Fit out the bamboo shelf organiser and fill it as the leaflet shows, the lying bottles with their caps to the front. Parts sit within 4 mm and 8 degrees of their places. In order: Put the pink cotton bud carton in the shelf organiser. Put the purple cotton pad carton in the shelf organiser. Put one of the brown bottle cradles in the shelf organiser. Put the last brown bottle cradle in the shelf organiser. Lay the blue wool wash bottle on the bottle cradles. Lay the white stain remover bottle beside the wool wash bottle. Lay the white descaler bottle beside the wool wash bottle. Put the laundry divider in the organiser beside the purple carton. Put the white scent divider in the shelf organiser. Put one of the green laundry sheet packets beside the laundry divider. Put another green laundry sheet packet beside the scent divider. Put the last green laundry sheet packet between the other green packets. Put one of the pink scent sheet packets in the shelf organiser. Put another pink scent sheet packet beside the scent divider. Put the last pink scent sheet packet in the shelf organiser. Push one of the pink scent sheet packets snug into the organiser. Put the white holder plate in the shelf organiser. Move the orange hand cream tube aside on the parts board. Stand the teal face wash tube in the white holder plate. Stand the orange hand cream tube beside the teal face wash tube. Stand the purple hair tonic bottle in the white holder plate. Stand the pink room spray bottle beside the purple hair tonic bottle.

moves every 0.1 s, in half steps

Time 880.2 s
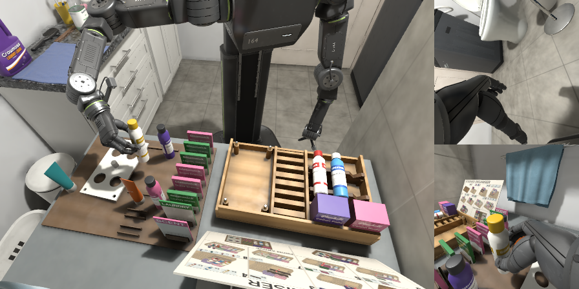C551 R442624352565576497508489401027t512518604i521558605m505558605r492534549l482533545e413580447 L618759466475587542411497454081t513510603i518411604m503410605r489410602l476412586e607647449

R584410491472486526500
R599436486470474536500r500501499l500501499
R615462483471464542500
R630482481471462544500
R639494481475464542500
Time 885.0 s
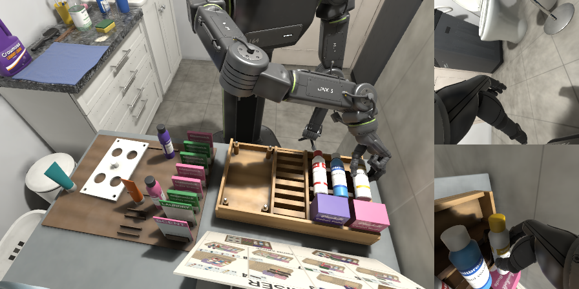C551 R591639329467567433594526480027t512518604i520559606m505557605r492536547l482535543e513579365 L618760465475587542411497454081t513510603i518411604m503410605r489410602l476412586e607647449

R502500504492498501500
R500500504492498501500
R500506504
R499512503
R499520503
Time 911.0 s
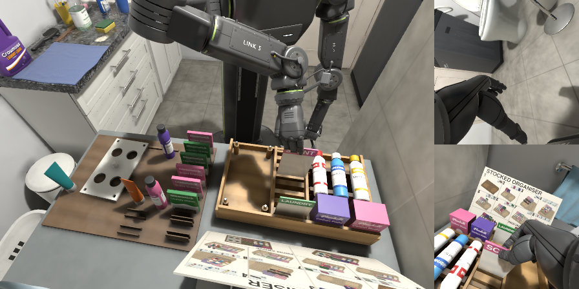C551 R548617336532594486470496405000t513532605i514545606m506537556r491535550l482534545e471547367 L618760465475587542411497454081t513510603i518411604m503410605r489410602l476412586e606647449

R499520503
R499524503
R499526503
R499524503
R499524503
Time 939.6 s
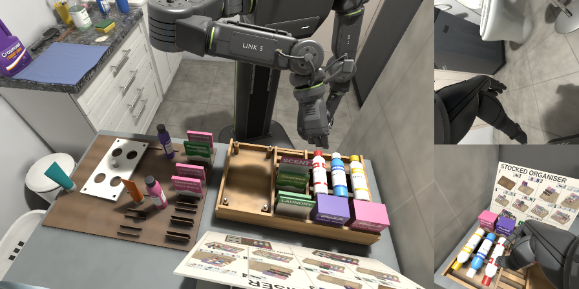C551 R562612339550586508477522405013t512521605i512558606m505537562r492534555l482533550e474559381 L635759477475587543412497453081t513510603i518411604m503410605r489410602l476412586e623647462

hold
hold
hold
hold
hold
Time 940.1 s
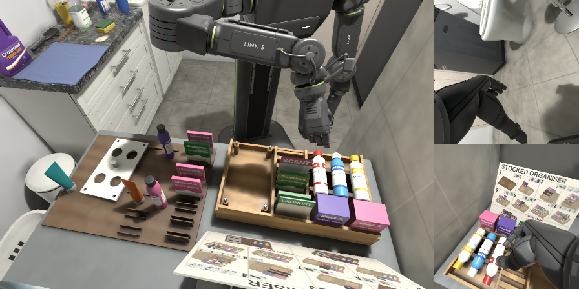C551 R563611340550586508477522405013t512521605i512558606m505537562r492534555l482533550e474559381 L635760478475587542412497453081t513510603i518411604m503410605r489410602l476412586e623647462

hold
hold
R491486504t500497500i500502500
R479476507
R456482513498498505500
R432498520496498511500
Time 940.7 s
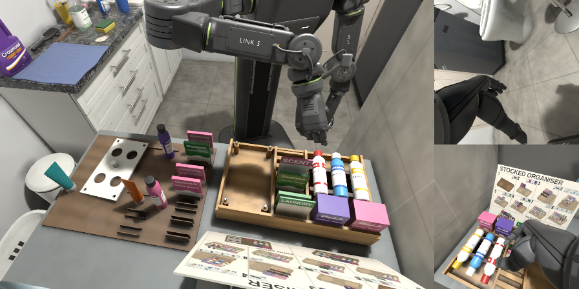C551 R560609340550586508477522405017t512519605i513559606m505537562r492534555l482533550e471558382 L635760478475587542412497453081t513510603i518411604m503410605r489410602l476412586e623647462

R406514525495496513500
R390522528493496514500
R380526530494496516500e411518565
R377526534494496516500e414518572 Le500500500
R377526534497496517500e417520579
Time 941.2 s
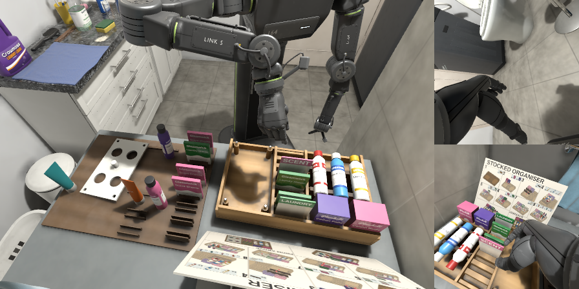C551 R537613345540591504478514404017t512518605i513560606m505537562r492534555l482533550e454562394 L635759478475587542412497453081t513510603i518411604m503410605r489410602l476412586e622647462

R379528533497496517500
R378528531495496518500
R378528531494496516500
R379528533494496516500
R379526533494496516500
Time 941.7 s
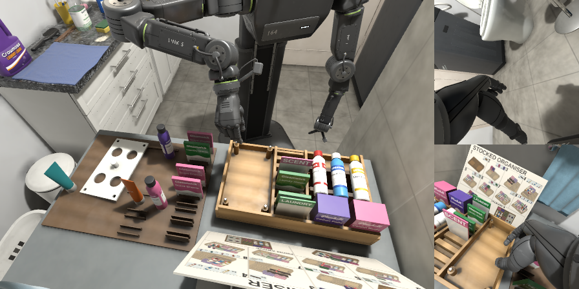C551 R510619351530595501480508402017t512518605i513560606m505537562r492534555l482533550e437569414 L635759478475587542412497453081t513510603i518411604m503410605r489410602l476412586e622647462

R379526533495496518500
R381526532495496518500
R392528529496496515500e476536603
R409530526495498513500
R438534517
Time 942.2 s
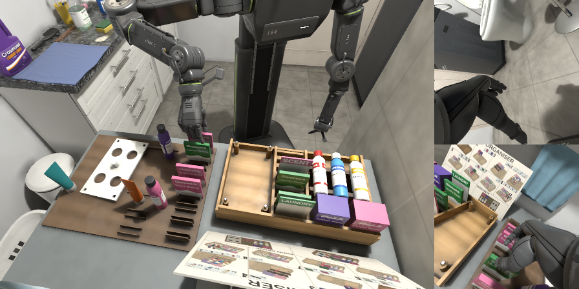C551 R485626357519598498482502402017t512518605i513560606m505537562r492534555l482533550e430577437 L635759478475587542412497453081t513510603i518411604m503410605r489410602l476412586e622647462

R466538511
R487528506
R497514503501500502500
hold
hold
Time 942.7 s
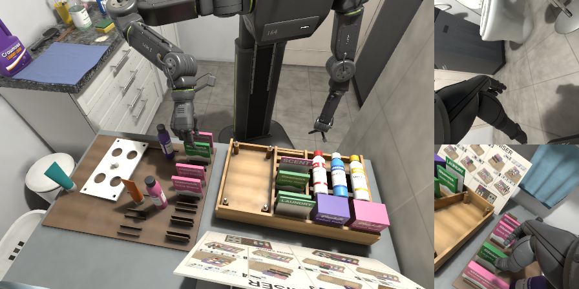C551 R481631358517599498482501402017t512518605i513560606m505537562r492534555l482533550e429578441 L635759478475587542412497453081t513510603i518411604m503410605r489410602l476412586e622647462

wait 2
R503498501
R504498500
hold
R503498503
hold
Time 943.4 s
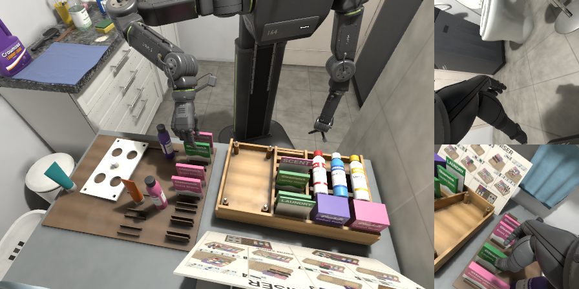C551 R481631358517599498482501402017t512518605i513560606m505537562r492534555l482533550e429578440 L635759478475587542412497453081t513510603i518411604m503410605r489410602l476412586e622647462

hold
hold
R501510502
R501520502498500501500
R501528502
R501526502
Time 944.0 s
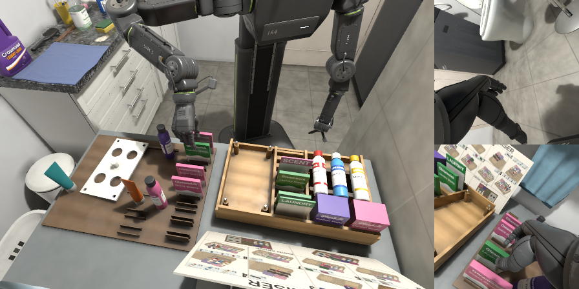C551 R481634358517599497482500402017t512518605i513560606m505537562r492534555l482533550e429578440 L635759478475587542412497453081t513510603i518411604m503410605r489410602l476412586e622647462

R501518502
hold
hold
Rt501506500i500496500
Rt501508500i500494500
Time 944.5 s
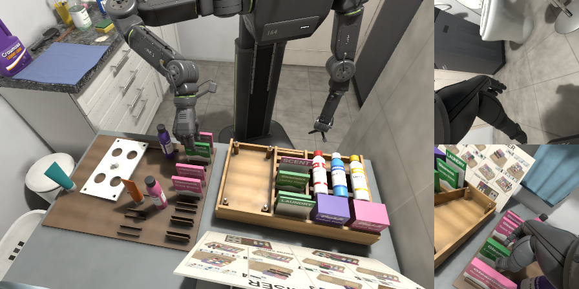C551 R481636358517599497482500402016t512519605i513559606m505537562r492534555l482533550e429578439 L635759478475587542412497453081t513510603i518411604m503410605r489410602l476412586e622647462

Ri500494500
Rt500507500i500494500
Rt500506500i501494500
Rt500506500i501494500
Rt500507499i501493499
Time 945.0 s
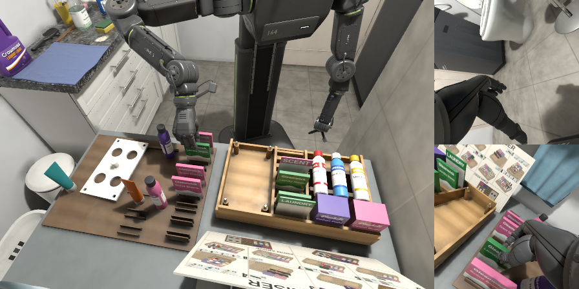C551 R481636358517599497482500402001t513529605i513550606m505537562r492534555l482533550e429578439 L635759478475587542412497453081t513510603i518411604m503410605r489410602l476412586e622647462

Rt500504499i500497499
R502494504t500505498i500496498m500500499r500500499l500500499
R502476504m500500498l500500498
R503452501r500500498
R511434495
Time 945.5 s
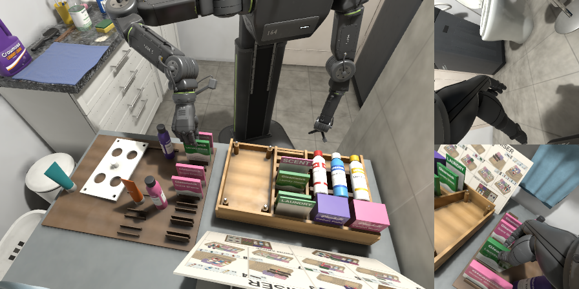C551 R481632358517599497482500402000t513531605i513550605m505537560r492534554l482533548e429578440 L635759478475587542412497453081t513510603i518411604m503410605r489410602l476412586e622647462

R526426488
R553428472
R577434456
R598440445
R607442441497502499500
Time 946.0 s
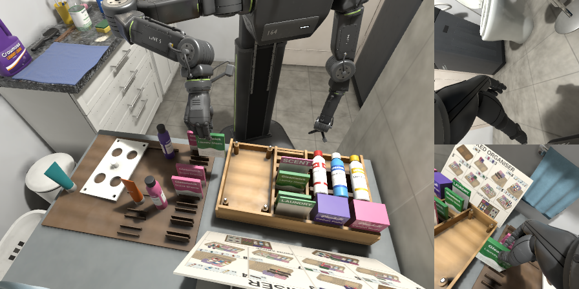C551 R494618350517599497482500402000t513531605i513550605m505537560r492534553l482533548e432573426 L635759478475587542412497453081t513510603i518411604m503410605r489410602l476412586e622647462

R610442442e558446375
R609440440
R607440441
R607440441
R609440440497502499500e591446406
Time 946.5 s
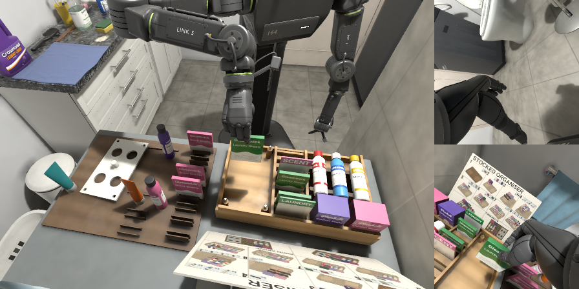C551 R518605337517599497481500402000t513531605i513550605m505537560r492534553l482533548e446562402 L635759478475587542412497453081t513510603i518411604m503410605r489410602l476412586e622647462

R612446441e597434419
R611460439e607438425
R609482440e607458432
R594522446
R575562457
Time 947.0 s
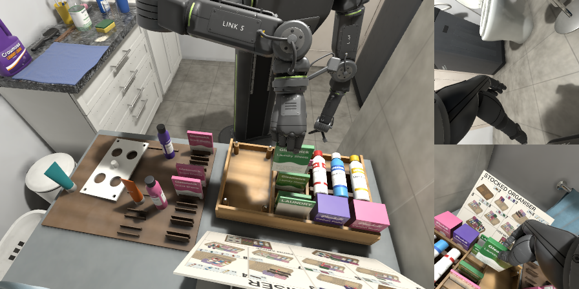C551 R540602325517599496480500402000t513531605i513550605m505537560r492534553l482533548e468551386 L635760478475587542412497453081t513510603i518411604m503410605r489410602l476412586e623647462

R547596472497502499500
R525610487
R508598499
R501576502e508532490
R497544503
